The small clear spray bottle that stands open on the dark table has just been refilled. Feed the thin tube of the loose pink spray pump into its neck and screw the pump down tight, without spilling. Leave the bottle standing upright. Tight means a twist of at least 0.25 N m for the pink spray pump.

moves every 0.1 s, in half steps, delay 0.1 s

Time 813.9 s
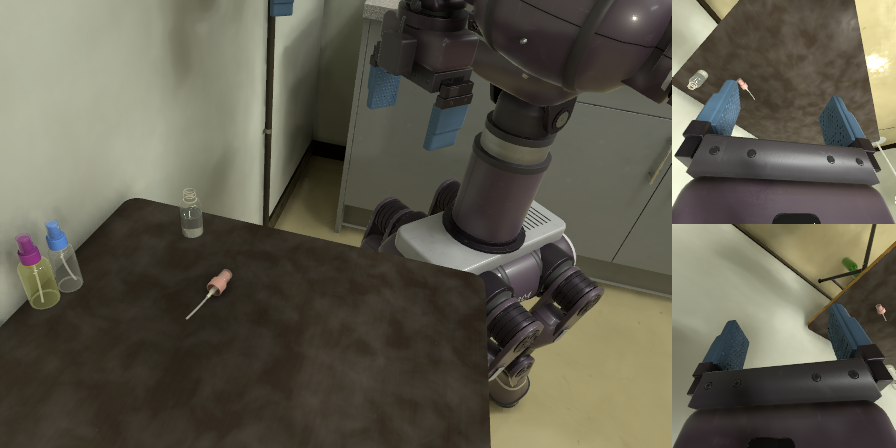C538 R481561479500600500554500416094e475532563 L532560379500600500553500415094e596526322

hold
R496506489500504500500 L486502499
R490516471500508500500e483516472 L464506499
R484528452503526495500e474518450 L433516498500494500500
R481536437504552489500e468514436 L402526498498486500488
R483538437506566481500e472520437 L388536499498478500500
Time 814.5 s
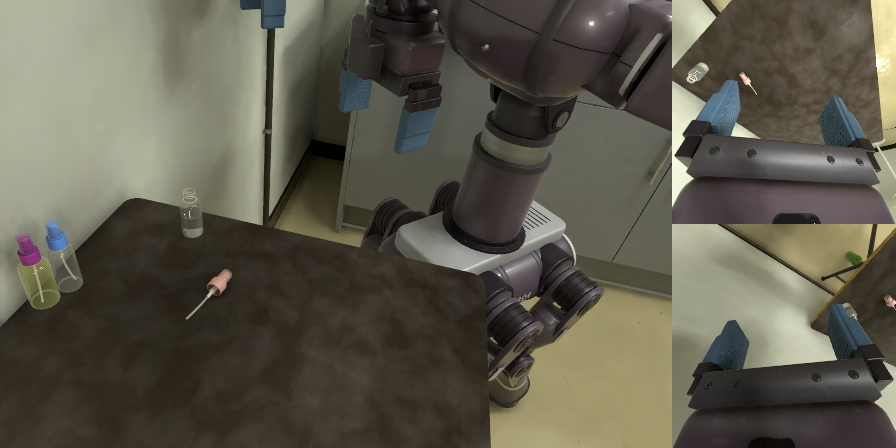C538 R479565471503600501540500408094e472535557 L521563378500600500556500417087e590528323

R487536444503572474500e481530453 L384548498500470500485
R492532451500572471500 L388560497500462502500
R493528456496570469495 L398574499500456502486
R493526456491570465500 L411590498500454502500
R493528456487570467491 L423602498498454502500
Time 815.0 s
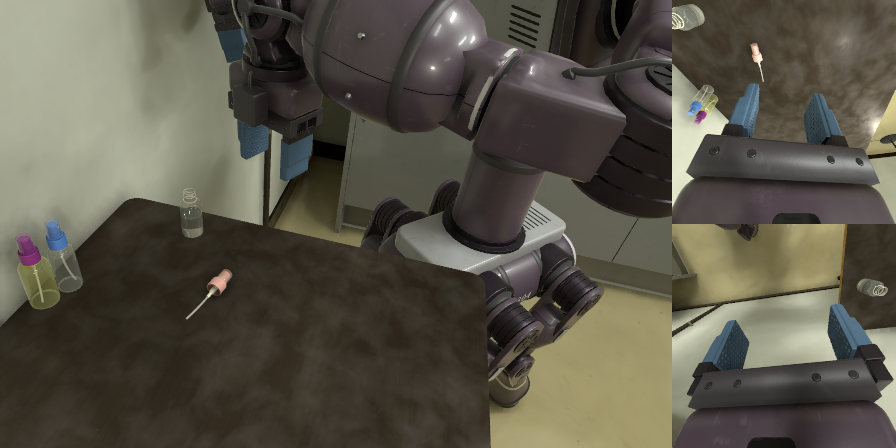C538 R476574456528596492474500403094e467543546 L491579378501600501580500440054e568537334

R493528458482568468500 L439612498498462502500e463552541
R493524458476568468493 L455618499500472502500e474554537
R492522461473562472500 L471612500499482504500e485554532
R491522465474552478500 L484602501500492502497e493550525
R493516474477540485500 L492578498500498502497
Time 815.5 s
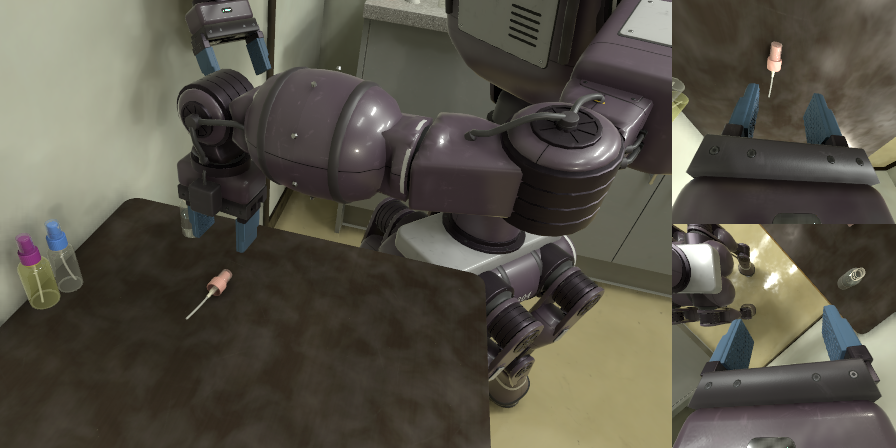C538 R474582445539580454423501436081e472553550 L478609377501600500593500463054e559552345

R495510483484526490500 L498554500500500502497
R498504491491514496500 L500528500500500502497
R499502496496506499500 L500512500
R500502500
L500500500500500500497
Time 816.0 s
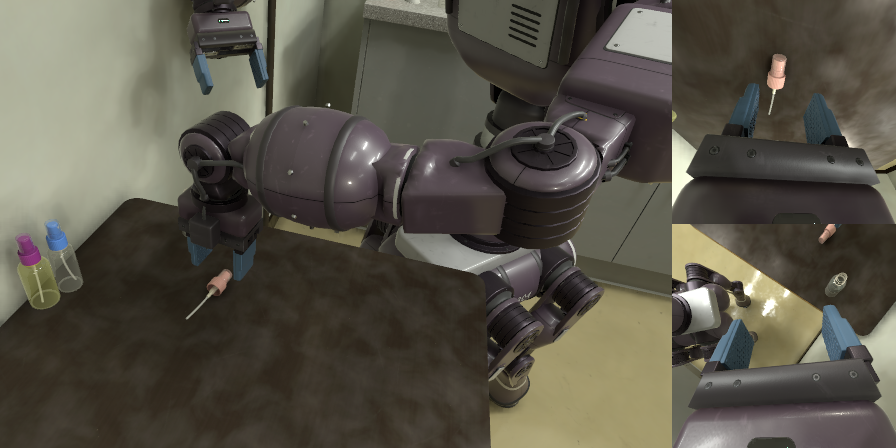C538 R473584442534572439413500451081e475558554 L477619377500600500593500464054e558558348

hold
hold
L500502500
L497514505
L494528509500502500493
L492538511
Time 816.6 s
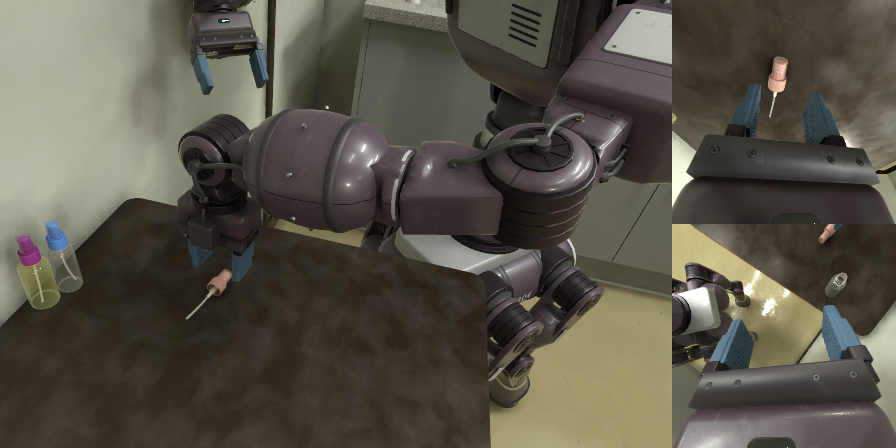C538 R473584442534572440413500451081e475558554 L477621378500600500593500463045e558559348

L494540509500500500496
L496540507
L497534504500502500500
L500526502
L500518500500500500500
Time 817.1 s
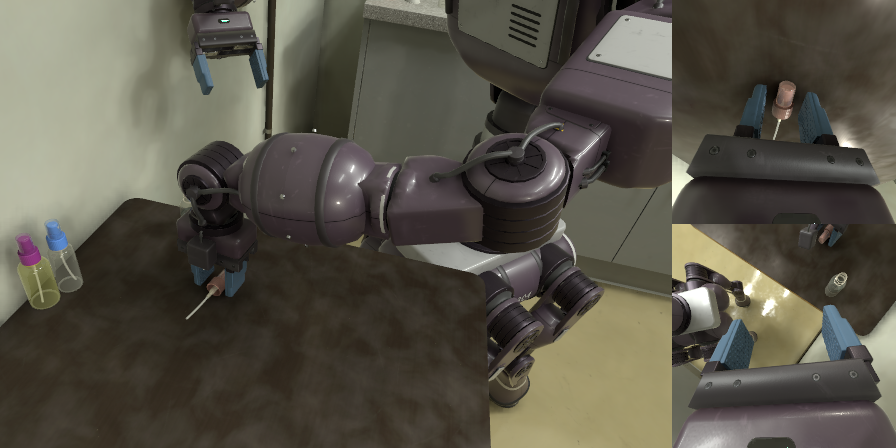C538 R473584442534572440413500451081e475558554 L476631380500600500593500462040e556565353

L500508500
L500502500500500500497
L500500500500500500475
hold
hold
hold
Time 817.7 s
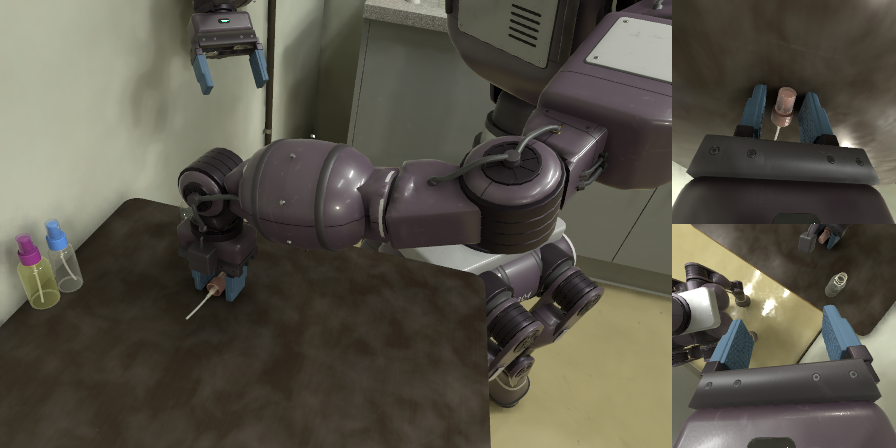C538 R473584442534572440413500451081e475558554 L476633380500600500593500462033e556566354

hold
hold
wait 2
R499502496496504497497 L500482500500500500490
R498506491493512496500 L498462502e499476487
R495508487487520493500 L496436507e495464485
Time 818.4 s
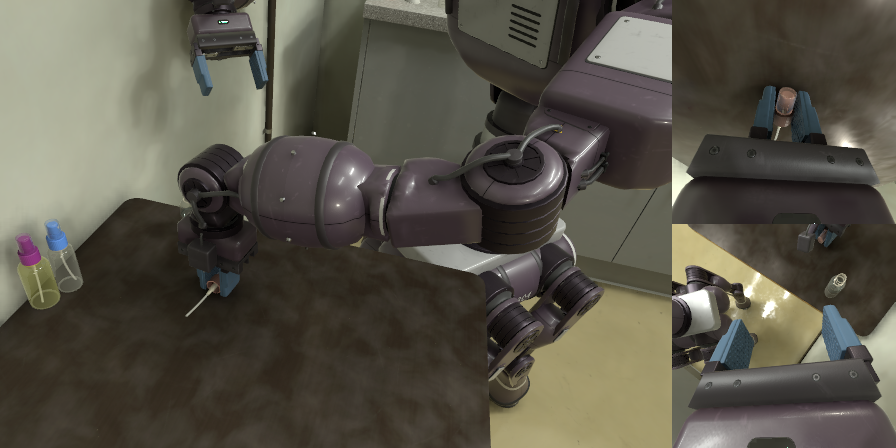C538 R472584441533571437412500453081e475559554 L476630380500600500593500462022e556565353

R493512482481524492495 L495416515502498498500e492460488
R492516480477530493500 L488402528518490493500e486462497
R490518480477532493496 L484402539533482487500e482472507
R488520479475532493500 L480416549548476484500
R486522477473532494496 L479432553558472486500
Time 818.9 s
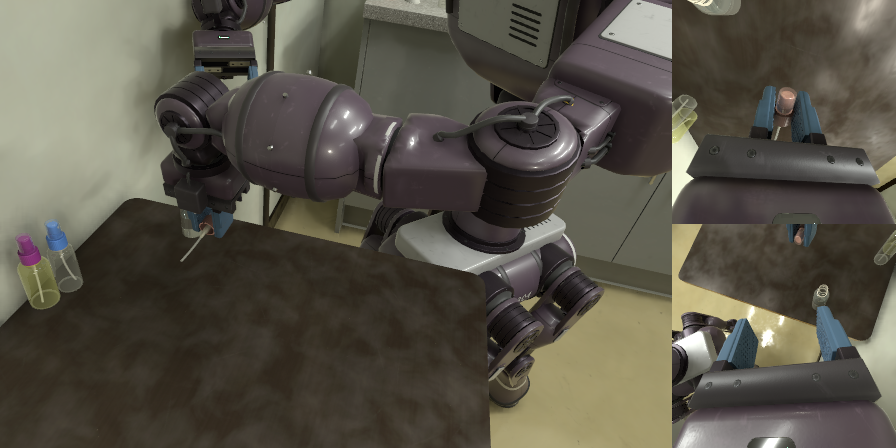C538 R470588436519555419403500477070e480566558 L473606387505598518596500471022e553556351

R486522477472532496500 L479448553564468487500
R486524479472530498496 L479454551565468491500
R484530478471530500500 L478464548566468495500
R483536476471530502497 L478468546566468497500
R483542476471526502500 L476474544567468502500
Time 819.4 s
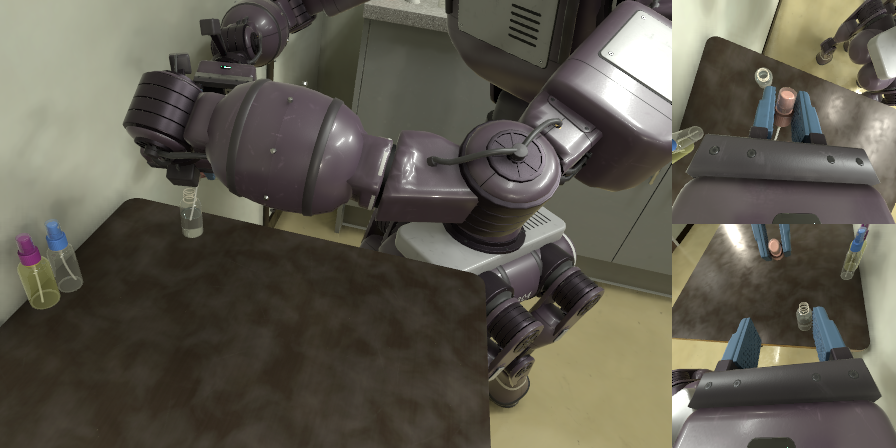C538 R466596430494531405400500506059e489581558 L467592400500570571600500500022e552563356

R481548476475524503500 L477476542566468508500
R483552476485518503500 L478480536563468511500e532574523
R488552477493510503500 L479484532559470512500
R492544482 L480492526549474512500
R495538487498502500500 L485500521538478512500
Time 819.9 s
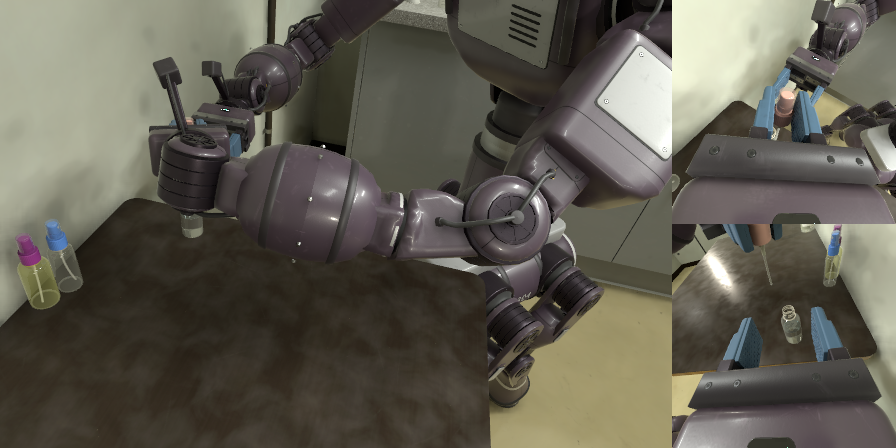C538 R463609423479516404402500522059e502599550 L461586410473519594596500528022e559581362

R494526489 L491504514527486510500
R497518493 L494510509517492506500
R498508498 L497508505508496502500
L500504502502498500500
hold
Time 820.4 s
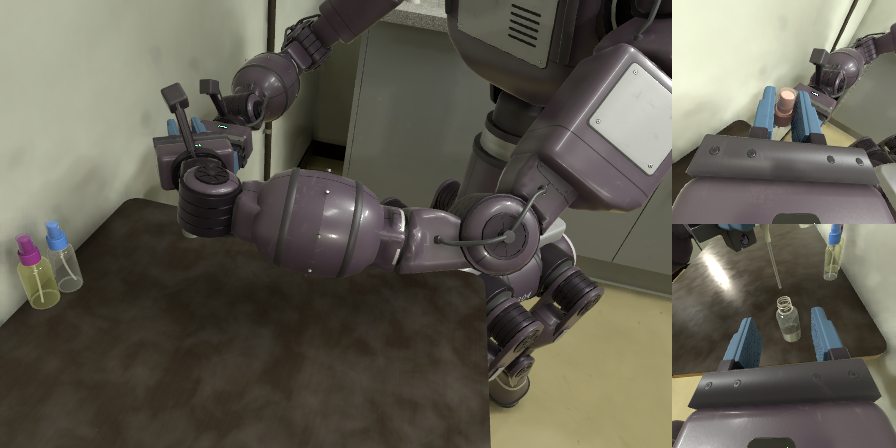C538 R462614421478515404402500522059e500599548 L459587413463500593593500537022e563591370

hold
hold
hold
R498510491500500500497 L500502500
R495524483 L500506500
R493532474 L500512498
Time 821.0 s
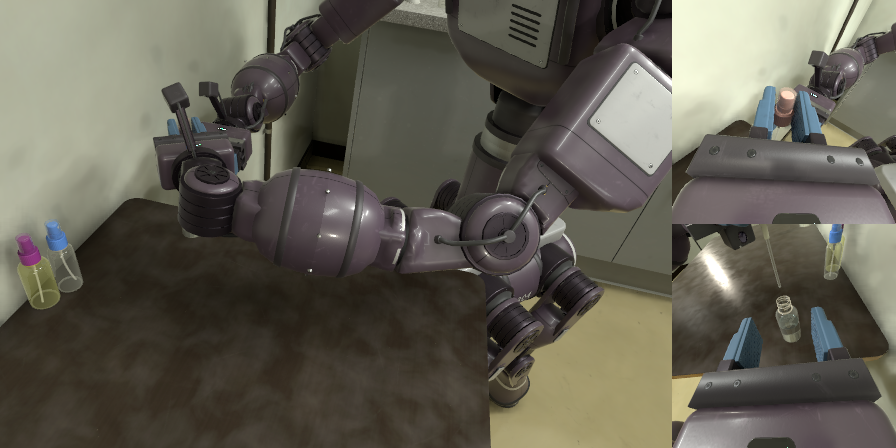C538 R462616420478515404402500522059e500599547 L459588413463500593593500537022e563591370

R492532472502500500497 L500514498502500500500
R490528467 L500518498
R491526465 L500522498
R492520468 L500528498502500500500
R494510472500500500497 L500530498
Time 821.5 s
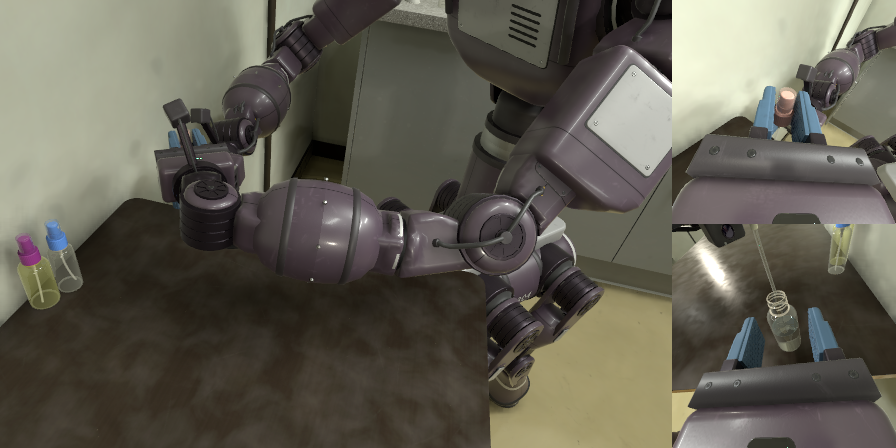C538 R459624411478516404402500522053e494598538 L459592412463499593593500537022e563592371

R496504481 L498532498
R497502487500500500475 L498530498
R497502493 L498530498
R498500498 L498526498
L500518500
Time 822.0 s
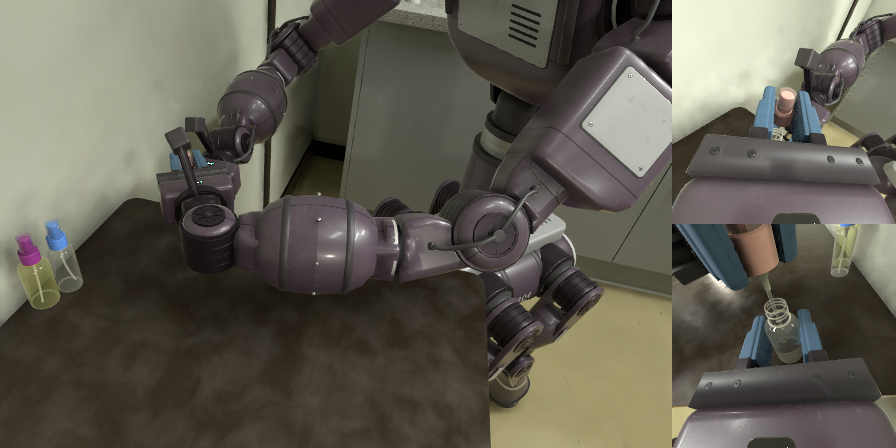C538 R459624407478516404402500522032e492597533 L458601412463498593593500537022e562593374

L500510500
L500506500
R500500500500500500490
hold
hold
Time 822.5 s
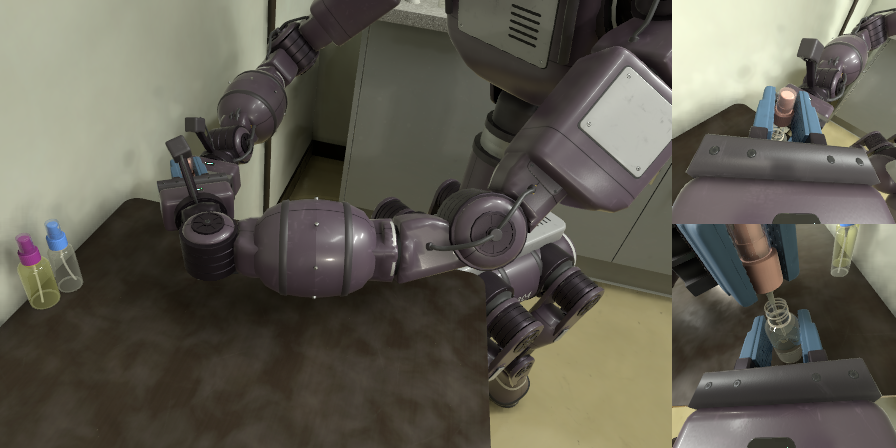C538 R459624407478516404402500522032e492597533 L458603412463498593593500537022e562594375

hold
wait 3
L500502500
L498506500
L498510500
L498510500
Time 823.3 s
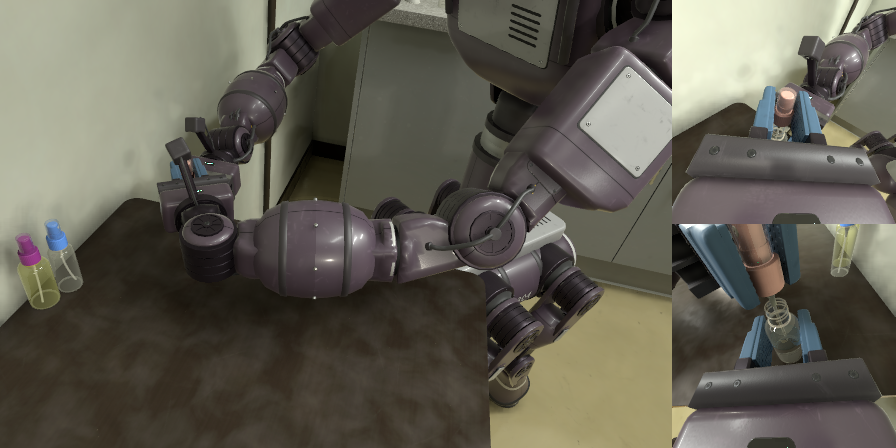C538 R459624407478516404402500522032e492597533 L458604412463498593593500537022e561594376

L500510500
L500510500
L500510500
L500510500
L500510500
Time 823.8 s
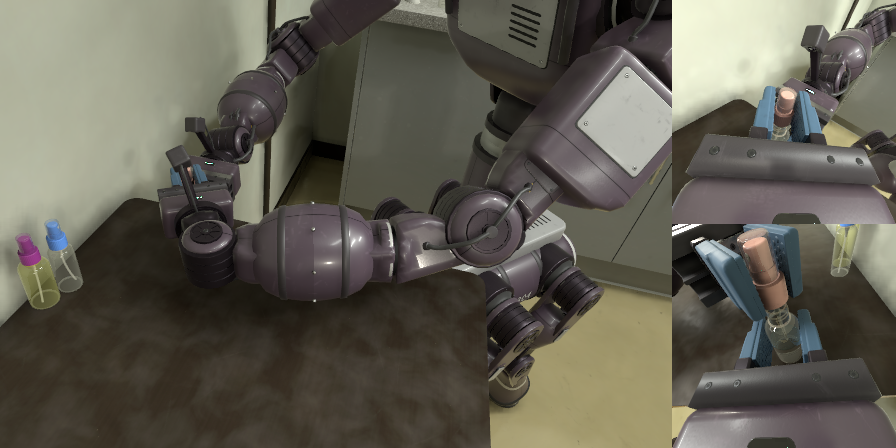C538 R459624407478516404402500522032e492597533 L458607412463498593593500537022e561594377

L500510500
L500510500
L500510500
L500510500
L500510500
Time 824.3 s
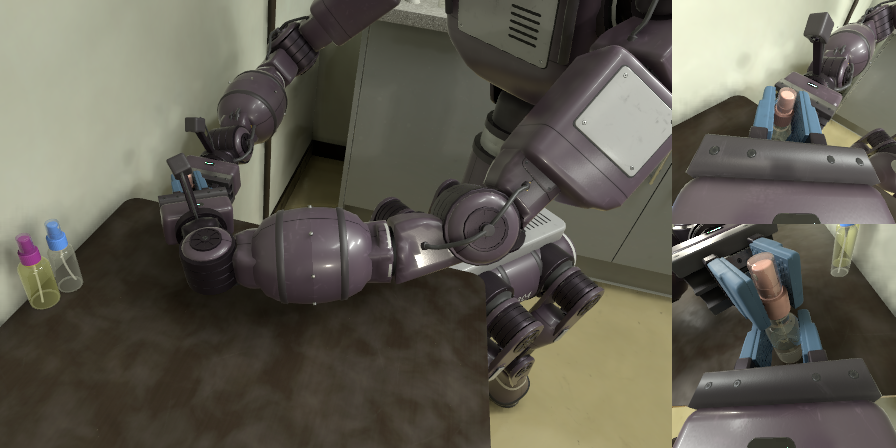C538 R459624407478516404402500522032e492597533 L458610412463498593593500537022e560594378

L500508502
hold
R500500500500500500500 L500500500
hold
hold
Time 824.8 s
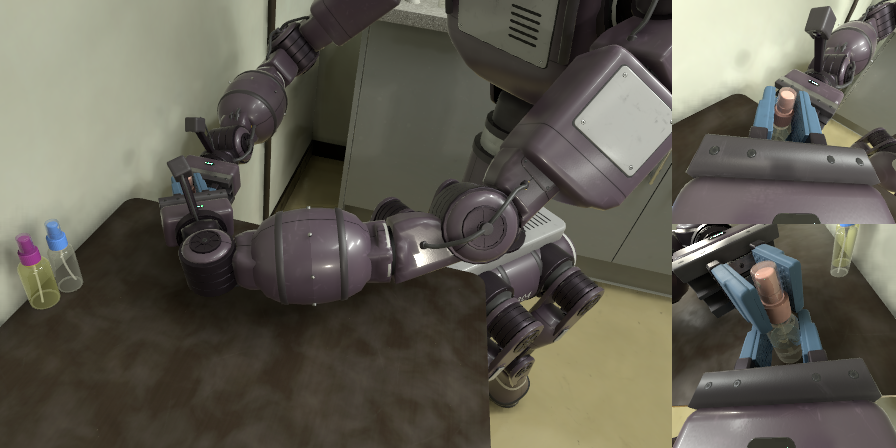C538 R458624407478516404402500522032e492597533 L458611412463498593593500537022e560593378

hold
hold
hold
L500500500500500500522
hold
hold
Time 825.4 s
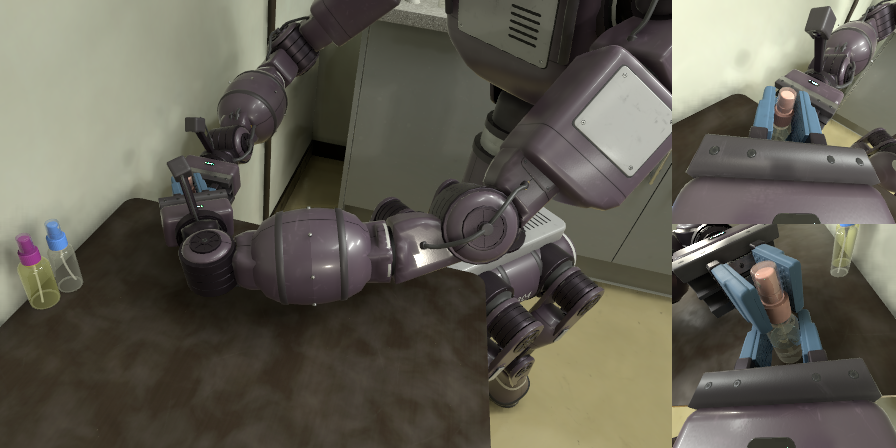C538 R458624407478516404402500522032e492597533 L458611412463499593593500537024e560594378

hold
hold
L500496500491504496500
L500492502479508494500
L499488504463518490500
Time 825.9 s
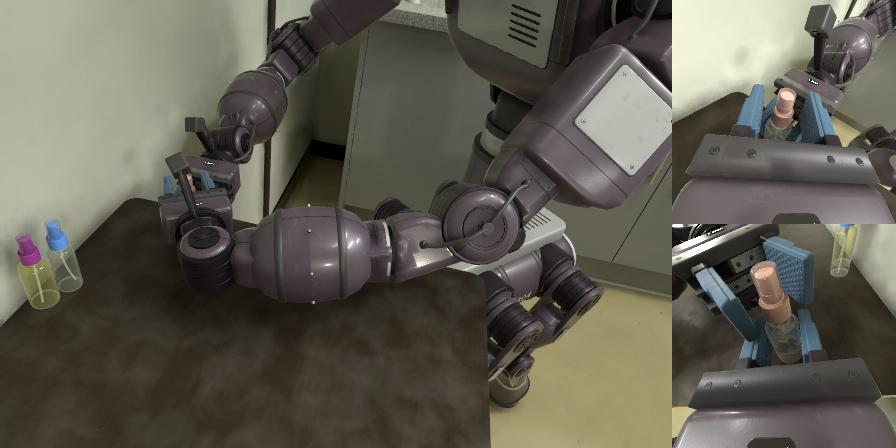C538 R458624407478516404402500522032e492598533 L458610412464504593593500536044e560593377

L504492503450530485500
L502496498441538488500
L505506497437542491500
L505508497436544495500
L503508495436546501500
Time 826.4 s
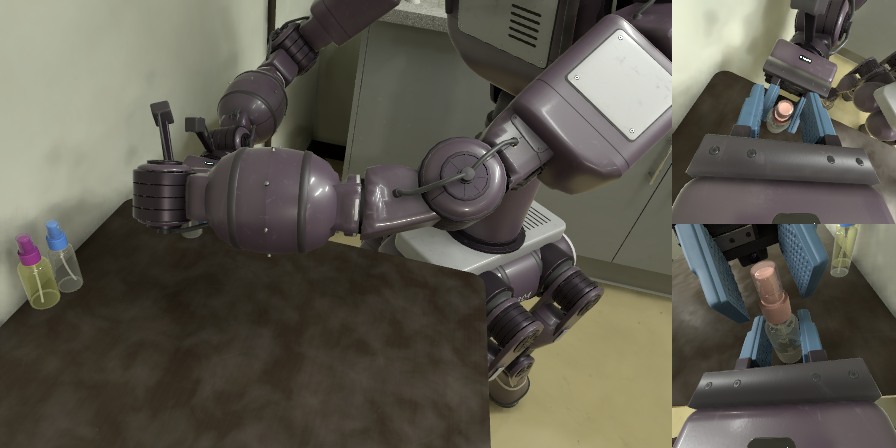C538 R458624407478516404402500522032e492597533 L459610412496553585600501504044e548576372

L501506494437546507500
L502504492440548512500
L502502492443548517500
L499500494445550521500e484460501
L499500494450550526500
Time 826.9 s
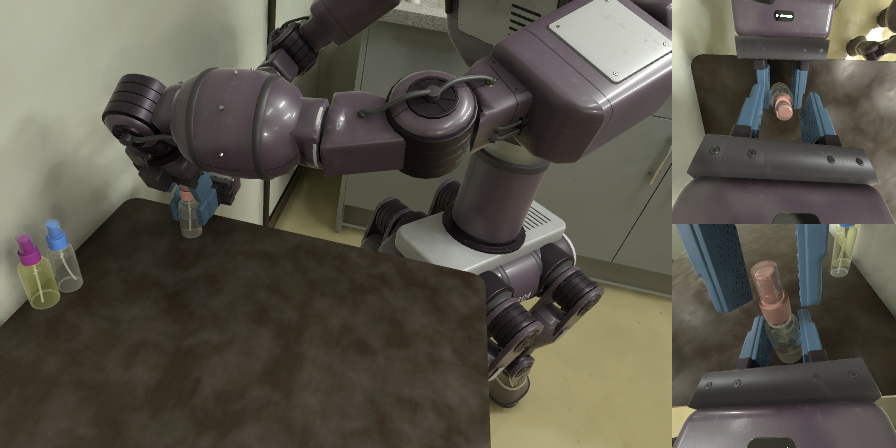C538 R458624407478516404402500522032e492597533 L459611411516591539592501460044e537560378

L497498495455550529500
L497498495466546528500
L498498498477540522500
L500500498487532512500
L500498500495522505500
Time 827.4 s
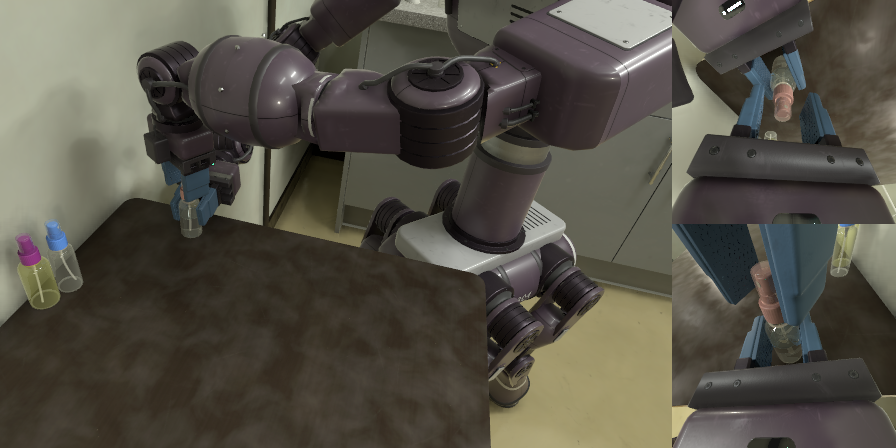C538 R458624407478516404402500522032e492598533 L459611410501600502566500425044e537555374

L500500502500512502500
L500500500500504500500
hold
hold
L500512502500500500494
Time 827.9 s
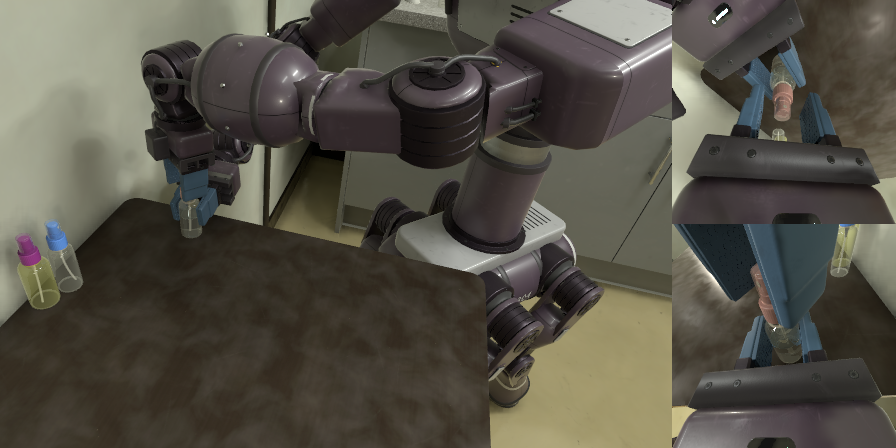C538 R458624407478516404402500522032e493598533 L459611410500600500560500420044e537554373

L499520504500500500490
L499520504
L500512502
hold
L500502498
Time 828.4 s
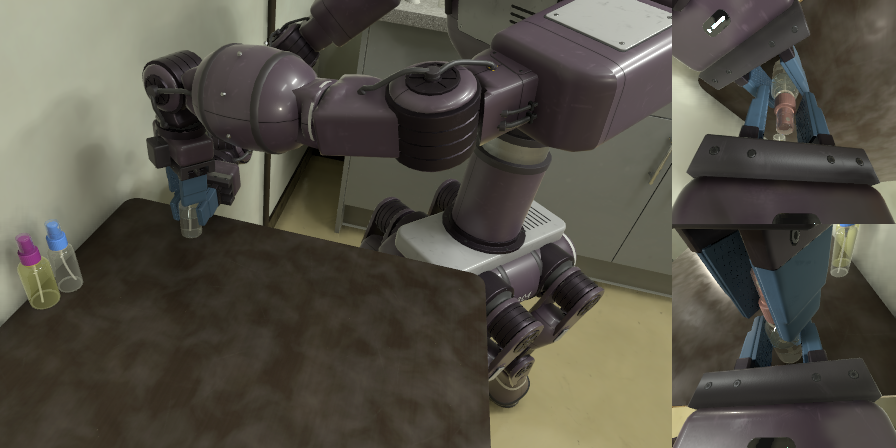C538 R458624407478516404402500522032e492598533 L459615410500600500560500420034e537556375

L500502498500500500481
hold
L500500500
hold
L500500500500506500500
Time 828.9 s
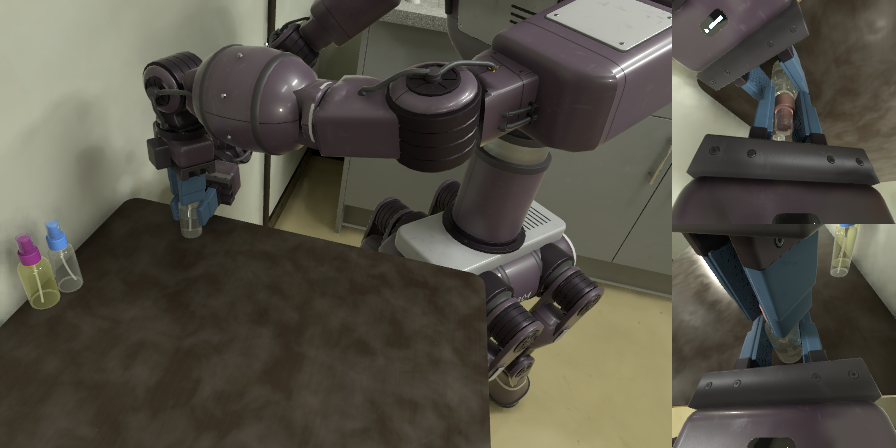C538 R458624407478516404402500522032e492598533 L459615410500600500560500420023e537556374

L500500500500544500490e498488502
L500500500500584498500
L500500500500602498500
L500502500500606498500
L500500500500606500500
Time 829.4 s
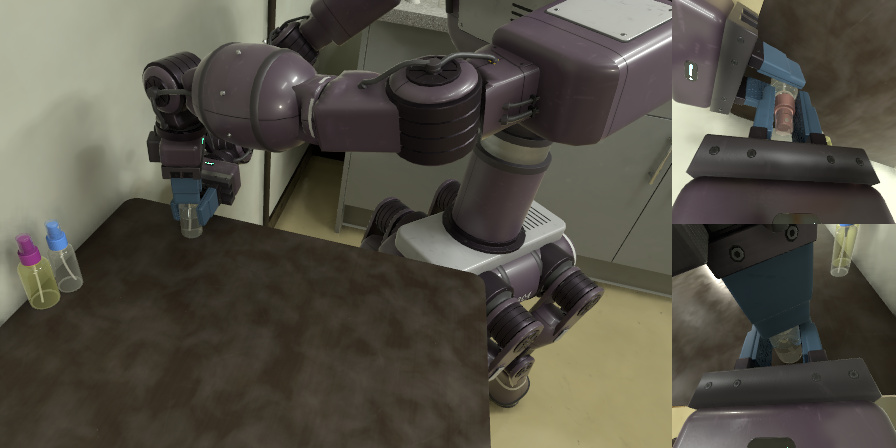C538 R459624407478516404402500522032e492597533 L459615410500600500502500400023e537554375

L500500500498606500500e496486499
L500500500498606500500
L498500500498606500500
L500502498498606500500
L498500498498606500500e496490501
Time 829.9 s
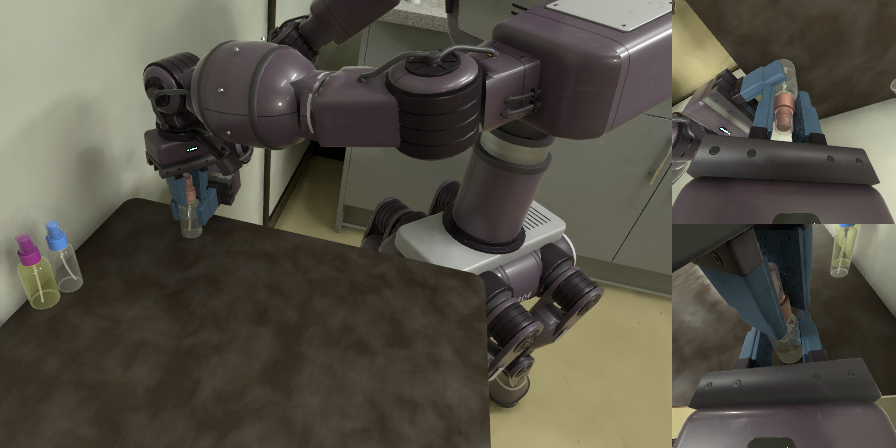C538 R458624407478515404402500522032e492597533 L459615410500600501417500445023e536552374

L498500500498606500500
L498500500498606500500
L500500500498606502500
L500500500498606502500e496488497
L498502500498606502500
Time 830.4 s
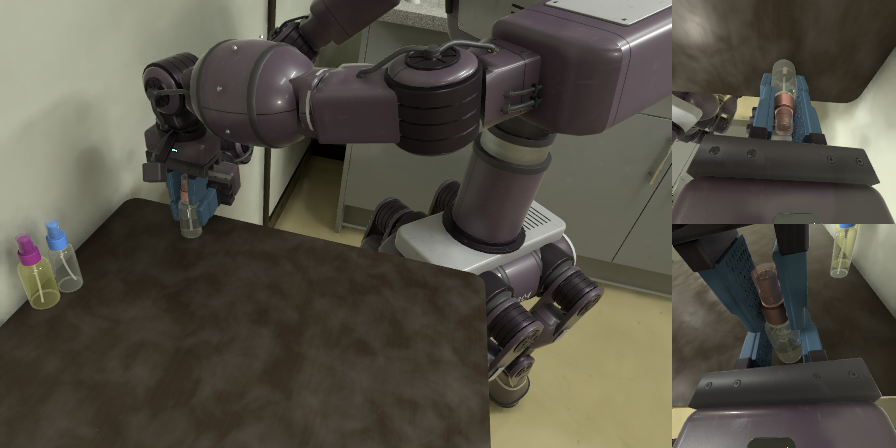C538 R459624407478515404402499522032e492597533 L459615410500600501409500541023e536551374

L498500500498604502500
L498500498498604502500
L498500498498606502500e498492500
L498502500500606500500
L498502500500598500512
